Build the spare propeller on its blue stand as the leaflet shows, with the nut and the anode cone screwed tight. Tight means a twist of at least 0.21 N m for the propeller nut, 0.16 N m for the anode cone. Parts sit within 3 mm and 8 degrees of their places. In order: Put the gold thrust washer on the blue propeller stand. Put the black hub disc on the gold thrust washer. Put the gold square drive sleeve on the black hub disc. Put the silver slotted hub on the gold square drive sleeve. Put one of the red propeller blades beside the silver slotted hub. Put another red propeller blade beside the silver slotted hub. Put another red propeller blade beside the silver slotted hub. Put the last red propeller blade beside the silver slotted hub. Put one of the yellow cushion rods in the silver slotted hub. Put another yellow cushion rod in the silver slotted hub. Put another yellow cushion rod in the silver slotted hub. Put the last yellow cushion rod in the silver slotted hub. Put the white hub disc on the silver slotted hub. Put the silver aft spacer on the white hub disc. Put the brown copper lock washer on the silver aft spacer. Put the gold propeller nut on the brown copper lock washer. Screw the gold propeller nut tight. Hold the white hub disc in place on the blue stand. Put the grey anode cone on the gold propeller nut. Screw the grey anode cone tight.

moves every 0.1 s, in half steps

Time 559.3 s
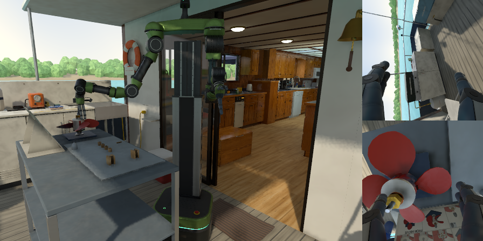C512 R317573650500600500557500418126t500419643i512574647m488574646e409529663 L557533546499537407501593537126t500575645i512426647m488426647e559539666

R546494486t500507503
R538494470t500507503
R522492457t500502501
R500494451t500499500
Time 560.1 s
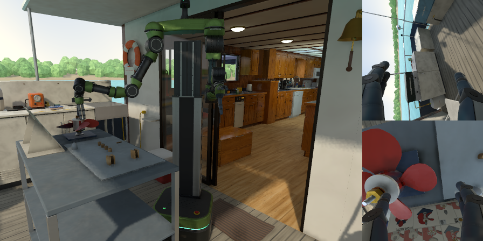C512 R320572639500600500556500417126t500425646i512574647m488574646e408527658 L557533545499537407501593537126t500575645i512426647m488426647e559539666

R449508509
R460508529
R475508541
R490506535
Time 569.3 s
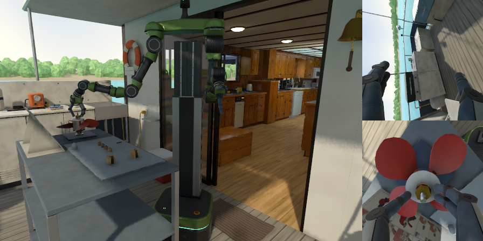C512 R305573661500600500600500494045t500469645i512530647m488530647e408529672 L557533545499537407501593537126t500575645i512426647m488426647e559539666

R502500501i500501500
hold
hold
Rt500505500i500495500m500495500
hold
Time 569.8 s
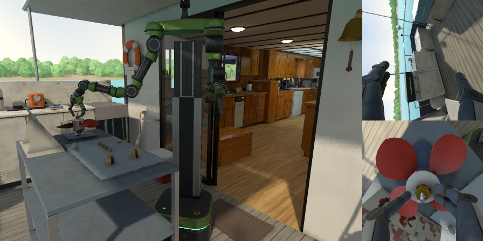C512 R305573661500600500600500495042t500470645i512529647m488529647e408529672 L557533545499537407501593537126t500575645i512426647m488426647e559539666

Ri500494500m500495500
Rt500505500i500494500m500495500
Rt500504500i500494500m500495500
Rt500504500i500494500m500495500
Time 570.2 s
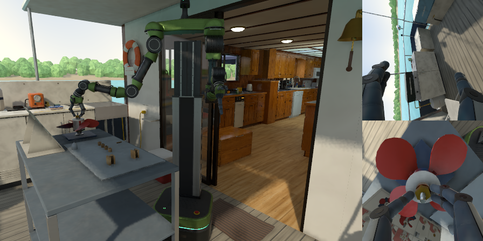C512 R305573661500600500600500495030t500475645i512522647m488523647e408529672 L557533545499537407501593537126t500575645i512426647m488426647e559539666

Rt500504500i500494500m500495500
Rt500504500i500494500m500495500
Rt500504500i500499500m500495500
Rt500499500m500495500
R500502500t500510496i500490496m500493497
Rt500520491i500482493m500485494
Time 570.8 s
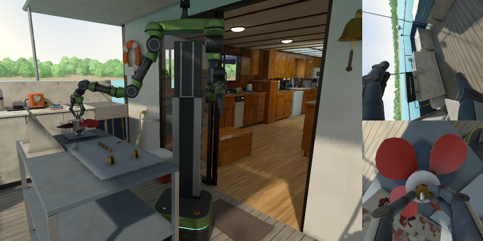C512 R305573661500600500600500495022t500479645i512518647m488517647e408529672 L557533545499537407501593537126t500575645i512426647m488426647e559539666

Rt500521491i500482493
Rt500519492
R500500502500506500500
R500500502500514500500
R500500502500524500500
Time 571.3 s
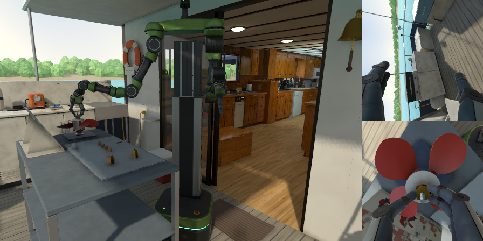C512 R305573661500600500600500493021t500480644i512518646m488517646e408529671 L557533545499537407501593537126t500575645i512426647m488426647e559539666

R502500501500528500500t500520492i500481493m500485494
R502500501500532502500t500523490i500480492m500483493
R502500501500532502500t500525488i500478490m500482492
R502500501500532502500t500526487i500476490m500482492
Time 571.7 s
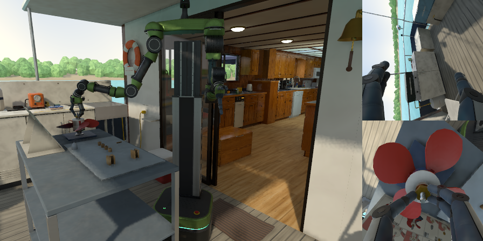C512 R305573661500600500597500476019t500480644i512518646m488515645e407528670 L557533545499537407501593537126t500575645i512426647m488426647e559539666

R502500501500532500500
R502500501500532500500
R503498503500532500500
R503498503500532500500
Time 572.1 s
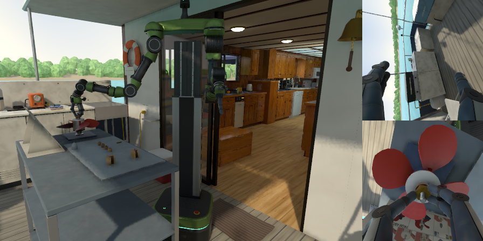C512 R305573661500600500592500461019t500481644i512518646m488515645e406528669 L557533545499537407501593537126t500575645i512426647m488426647e559539666

R503498503500532500500
R505498503500534502500
R505498503500534502500
R505498503500530502500
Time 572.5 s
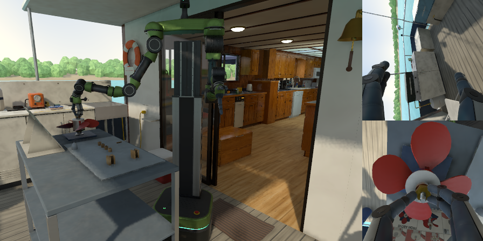C512 R305573661500600500583500444019t500481644i512517646m488515645e404527668 L556533545499537407501593537126t500575645i512426647m488426647e559539666

R505498503500522500500
R505498503500516500500
R505498503500514500500
R505498503500514500500
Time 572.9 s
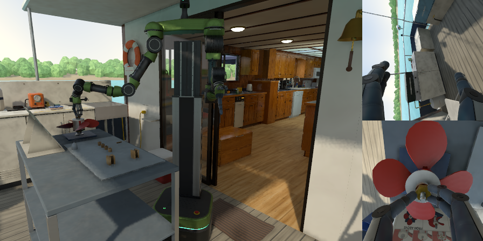C512 R305573661500600500577500436019t500481644i512518646m488515645e403526667 L556533545499537407501593537126t500575645i512426647m488426647e559539666

R505498503500514500500
R505498503500512500500
R505498503500512500500
R505498503500512500500
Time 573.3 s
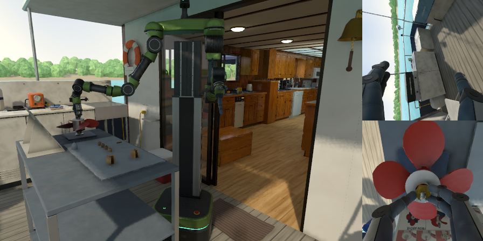C512 R305573661500600500573500432019t500481644i512518646m488515645e402525667 L556533545499537407501593537126t500575645i512426647m488426647e559539666

R505498503500512500500
R505498503500512500500
R505498503500512500500
R505498503502516501500
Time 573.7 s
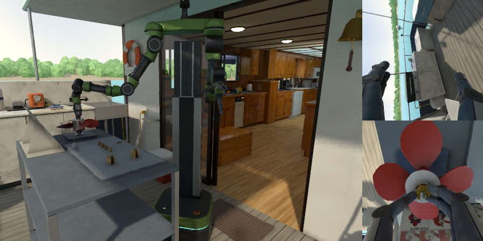C512 R305573661500600499568499427018t500481644i512518646m488515645e401525667 L556533545499537407501593537126t500575645i512426647m488426647e559539666

R507498502502522501500
R507498502500528500500
R505498503500530500500
R505498503500532500500
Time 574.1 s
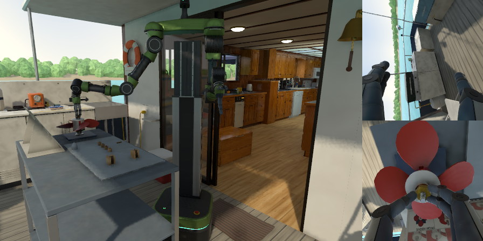C512 R305573661500600500558500419019t500481644i512518646m488515645e400523666 L556533545499537407501593537126t500575645i512426647m488426647e559539666

R507498502500532500500t500525488i500475489m500484493
R507498502500534500500
R507498502500534500500
R507498502500530500500
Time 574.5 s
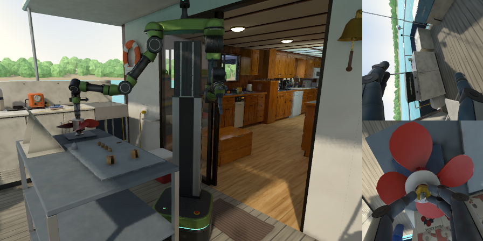C512 R305573661500600500543500410019t500481644i512518647m488515645e397521665 L556533545499537407501593537126t500575645i512426647m488426647e559539666

R506498500500524502500
R507500502500518500500
R507498502500514500500
R507498502500512500500
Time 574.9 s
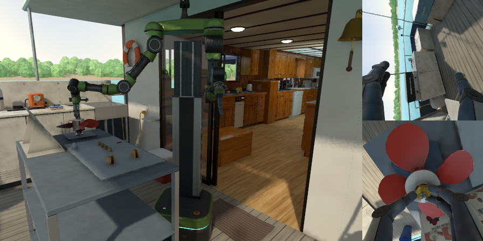C512 R305573661500600499533500406019t500481644i512518647m488515645e395520664 L556533545499537407501593537126t500575645i512426647m488426647e559539666

R506498500502512500500
R508498500502516500500
R508500500502522500500
R508500500500528500500
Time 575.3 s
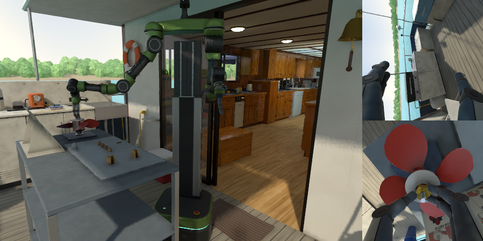C512 R305573661500600500526500403019t500481644i512518647m488515645e394519664 L556533545499537407501593537126t500575645i512426647m488426647e559539666

R508498500500532500500
R508498500500530500500
R508498500500524500500
R508498500500520500500
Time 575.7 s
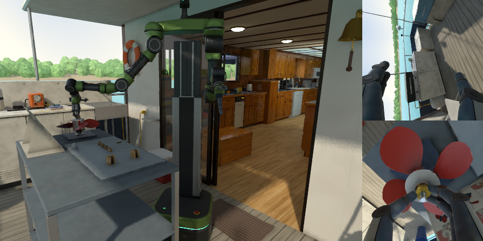C512 R305573661500600500513500401019t500481644i512518647m488515645e391517663 L556533545499537407501593537126t500575645i512426647m488426647e559539666

R510498499500516500500
R510498499500514498500
R510498499500514498500
R510498499500514498500
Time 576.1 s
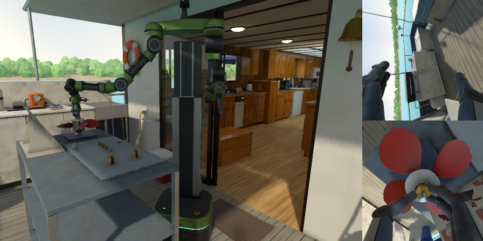C512 R305573661500600500505500400019t500481644i512518647m488515645e390516663 L556533546499537407501593537126t500575645i512426647m488426647e559539666

R510498499500514500500i500474488m500484494
R510498499500514500500
R510498499500514500500
R510500499500514498500
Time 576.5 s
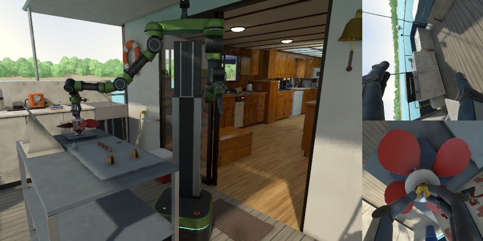C512 R305573661499600500498500400019t500481644i512518647m488514645e389515663 L556533545499537407501593537126t500575645i512426647m488426647e559539666

R510500499500512498500
R510498499500516498500
R510498498500522500500
R510498498500530500500
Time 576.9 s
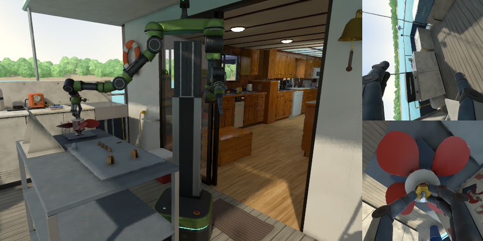C512 R305573661499600500491500400019t500481644i512518647m488515645e388514663 L556533546499537407501593537126t500575645i512426647m488426647e559539666

R510500498500534500500
R504498501500500500500
hold
R504498501500486500500
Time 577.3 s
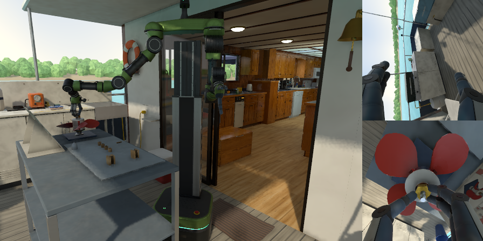C512 R305573661499600500487500401019t500481644i512518647m488514645e387513663 L556533546499537407501593537126t500575645i512426647m488426647e559539666

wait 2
Rt500524489i500475488m500486494
Rt500512496i500487496m500493498
Rt500499500i500500501m500500501
Rt500498500i500501500m500502500
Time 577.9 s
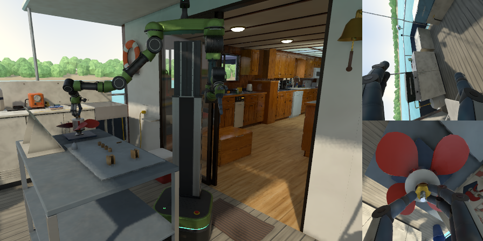C512 R305573661499600500488500401020t500480644i512519647m488515646e387513663 L557533545499537407501593537126t500575645i512426647m488426647e559539666

Rt500497500i500503500m500503500
Rt500497500i500503499m500503499
Rt500491500i500511499m500512500
Rt500481501i500518500m500524500
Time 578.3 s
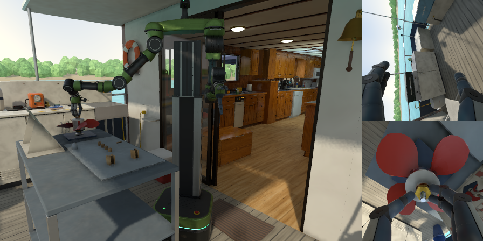C512 R305573661499600500488500401029t500475644i512523647m488519646e387513663 L557533545499537407501593537126t500575645i512426647m488426647e559539666

Rt500475501i500524500m500528501
Rt500472501i500526500m500529501
Rt500483500m500519500
hold
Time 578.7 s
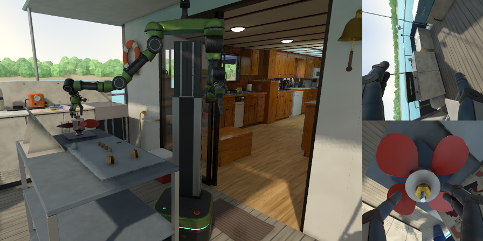C512 R305573661499600500488500401083t500449646i512548647m488548647e387513663 L557533545499537407501593537126t500575645i512426647m488426647e559539666

hold
R502502500500498500500
R504506499500496500500
R506512499500490500500
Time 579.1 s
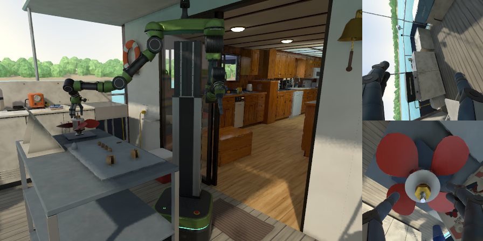C512 R305574661499600500489500401094t500444645i512554647m488555647e387513663 L557533545499537407501593537126t500575645i512426647m488426647e559539666

R508518500498482499500
R508522500498482499500
R506526500
R504522499500494500500
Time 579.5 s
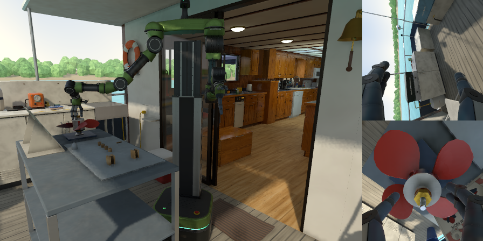C512 R306576661500600499497499400094t500444645i512554647m488555647e389515663 L557533545499537407501593537126t500575645i512426647m488426647e559539666

R502520500
R502512500
hold
hold
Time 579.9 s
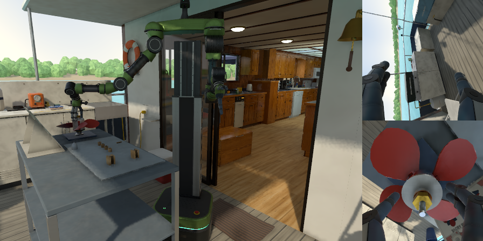C512 R306579661500600499498499400094t500444645i512554647m488555647e389515663 L557533545499537407501593537126t500575645i512426647m488426647e559539666

hold
Rt500501500m500499500
Rt500505500i500496500m500495500
hold
Rt500505500i500496500m500495500
Rt500505500i500496500m500495500
Rt500505500i500496500m500495500
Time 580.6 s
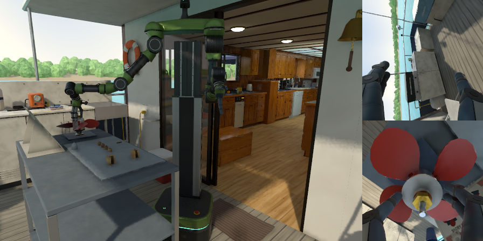C512 R306579661500600499498499400082t500450645i512550647m488548647e389515663 L557533545499537407501593537126t500575645i512426647m488426647e559539666

Rt500505500i500496500m500495500
Rt500499500i500495500m500495500
Rt500499500i500495500m500499500
Ri500495500
Ri500495500
Ri500495500
Ri500495500
Rt500508500m500494500
Rt500521498i500486498m500485499
Rt500532495i500478496m500476497
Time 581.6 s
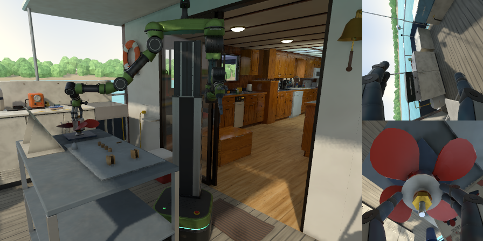C512 R306579661500600499498499400075t500452645i512541647m488546647e389515663 L557533545499537407501593537126t500575645i512426647m488426647e559539666

Rt500533494i500475495m500475497
R502500501500496500500t500534494i500473495m500472496
R502502501500492500500t500532494
R505510503500486500500
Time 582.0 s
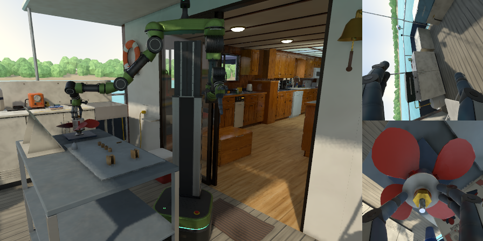C512 R306578661500600499500499400059t500462644i512536646m488539646e390515663 L557533545499537407501593537126t500575645i512426647m488426647e559539666

R505510503500484500500t500526494i500477495m500478496
R505510503500480498500m500477496
R507510502500480498500t500527493i500476494m500476495
R505512503500480498500
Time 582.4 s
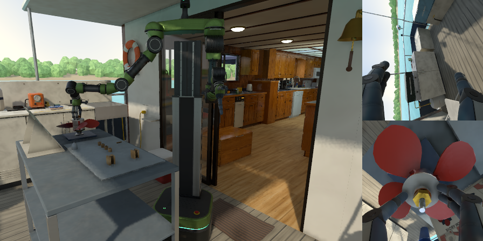C512 R306578661500600499509499400058t500462644i512536646m488538646e391517663 L557533545499537407501593537126t500575645i512426647m488426647e559539666

R505512503502480500500
R505512503502482500500
hold
hold
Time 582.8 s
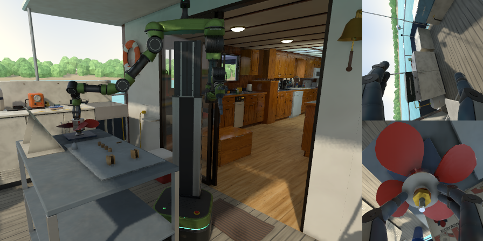C512 R306577661499600499517499401058t500462644i512536646m488537646e393518664 L557533545499537407501593537126t500575645i512426647m488426647e559539666

hold
hold
R507512502501494498500
R507512502501490498500
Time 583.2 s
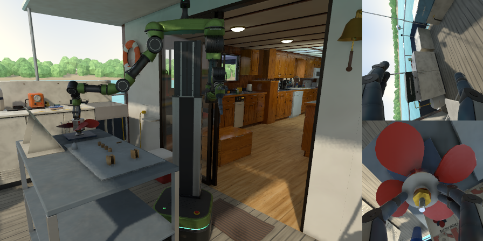C512 R306577661500600498519499402058t500462644i512536646m488537646e393518664 L557533545499537407501593537126t500575645i512426647m488426647e559539666

R507512502501486498500
R505512503502484500500
R505512503502484500500
R505512503502484500500
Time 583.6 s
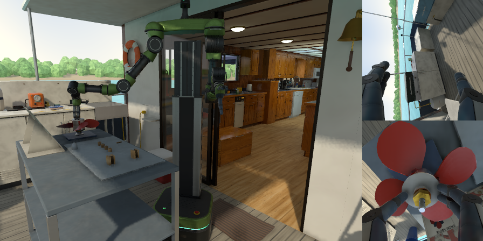C512 R306577661500600499525499403057t500462644i512536646m488536646e394519664 L557533545499537407501593537126t500575645i512426647m488426647e559539666

hold
hold
hold
hold
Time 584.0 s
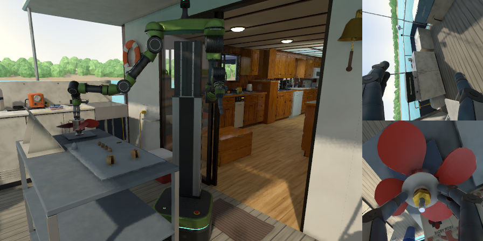C512 R306577661500600499528499404057t500462644i512536646m488536646e395520664 L557533545499537407501593537126t500575645i512426647m488426647e559539666

R505512503502492500500
R505512503502488500500
R505512503502484500500
R505512503502482500500
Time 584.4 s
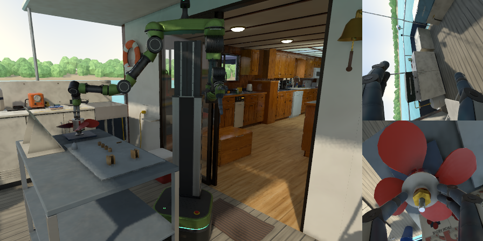C512 R306577661500600499531499405057t500462644i512536646m488536646e395520664 L557533545499537407501593537126t500575645i512426647m488426647e559539666

hold
hold
hold
hold
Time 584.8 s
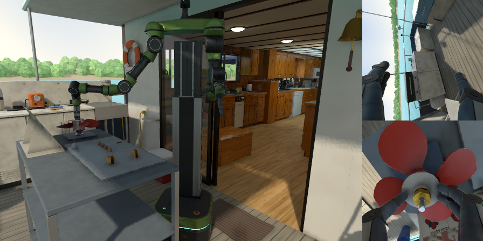C512 R305577661500600498535499406057t500462644i512536646m488536646e396521665 L557533545499537407501593537126t500575645i512426647m488426647e559539666

R507512504502490500500
R507512504502486500500
hold
hold
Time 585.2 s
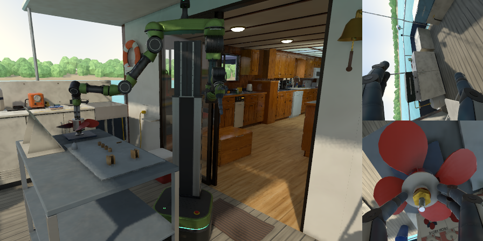C512 R305577661500600498538499408057t500462644i512536646m488536646e396521665 L557533545499537407501593537126t500575645i512426647m488426647e559539666

hold
hold
R500502502500500500500
hold
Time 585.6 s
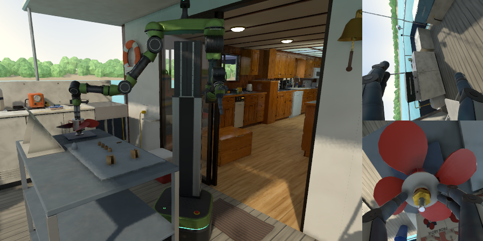C512 R305577661500600498538498408057t500462644i512536646m488536646e397521665 L557533545499537407501593537126t500575645i512426647m488426647e559539666

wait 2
Rt500526494i500477495m500481496
Rt500512499i500490499m500493499
Rt500492502i500509501m500510501
Rt500482501i500518500m500518500
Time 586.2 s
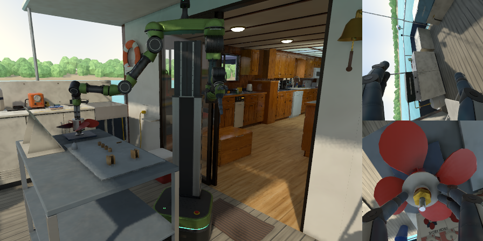C512 R305577661500600498538499408060t500461645i512538647m488539647e396521665 L557533545499537407501593537126t500575645i512426647m488426647e559539666

Rt500479501i500521500m500521500
Rt500480499i500515499m500513499
Rt500493500i500505500m500505500
Rt500500499
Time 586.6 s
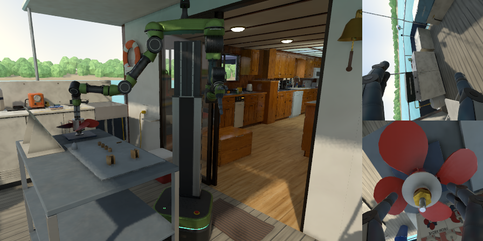C512 R305578661500600498538499408098t500440645i512556647m488556647e396521665 L557533545499537407501593537126t500575645i512426647m488426647e559539666

R502498501t500503500i500499500
R505492503502496500500t500503500
R507476502502494500500
R507448502
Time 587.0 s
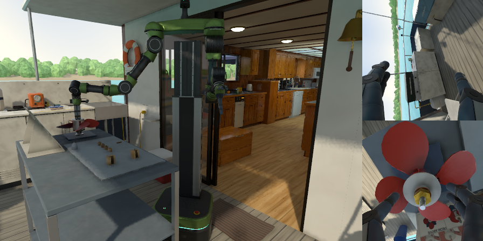C512 R306576661500600499540499408095t500444645i512555647m488555647e397522665 L557533545499537407501593537126t500575645i512426647m488426647e559539666

R504428501
R502428501
R502446501
R502472501500500498500
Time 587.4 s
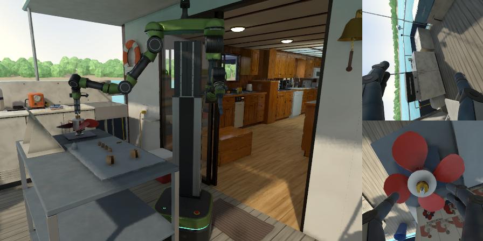C512 R306565661500600499541499409095t500444645i512555647m488555647e397521665 L557533545499537407501593537126t500575645i512426647m488426647e559539666

hold
R500498500
hold
hold
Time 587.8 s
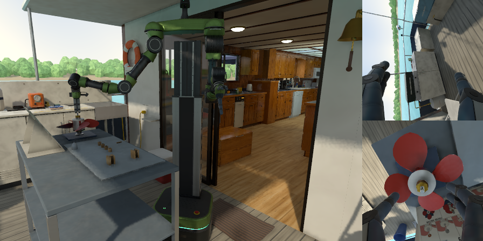C512 R306564661501600499541499409095t500444645i512555647m488555647e396521665 L557533545499537407501593537126t500575645i512426647m488426647e559539666

R504490493500496500500t500503500i500497500m500498500
R509482479500490500500t500511500i500489500m500490500
R520482448500474500500t500512500i500488500m500489500
R532494414500458500500t500512500i500488500m500489500
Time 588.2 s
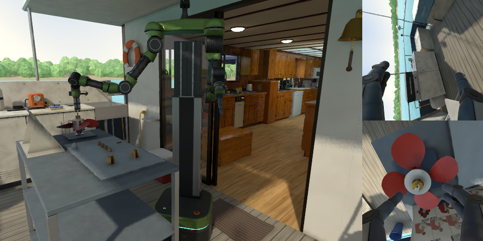C512 R308562656501600499548499412075t500454645i512545647m488547647e397521664 L557533546499537407501593537126t500575645i512426647m488426647e559539666

R539510387500444502500t500512500i500488500m500489500
R546522371500438502500t500512500i500488500m500488500
R547534366500434500500t500511500i500489500m500488500
R546540364500434500500t500505500i500495500m500495500
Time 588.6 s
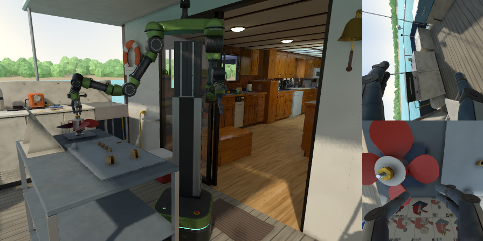C512 R315565636501600500575500434050t500467646i512533647m488534647e405525658 L557533545499537407501593537126t500575645i512426647m488426647e559539666

R546546364498434500500t500503500i500496500m500495500
R547550366498434500500t500503500
R547554366498434500500t500507499i500495499m500494499
R547556366498434500500t500502500i500498500m500498500
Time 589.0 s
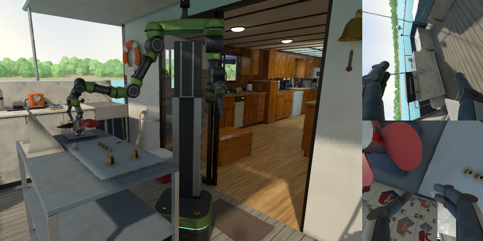C512 R322573613501600500594500466041t500471645i512529646m488530647e411527653 L557533545499537407501593537126t500575645i512426647m488426647e559539666

R547560366498436500500t500499500i500500501
R545562369498436500500i500501500
R544564373498438500500i500501500
R542564380498442500500
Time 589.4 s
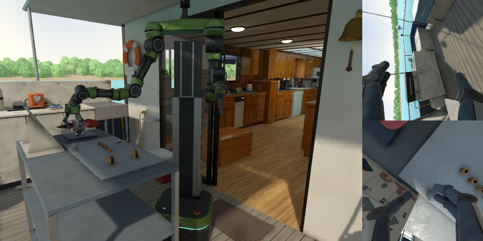C512 R330583592501600501600499502043t500469645i512530647m488530647e414527648 L557533545499537407501593537126t500575645i512426647m488426647e559539666

R536560398498452500500
R529556418498462500500
R519544444496474501500
R512534466496484501500
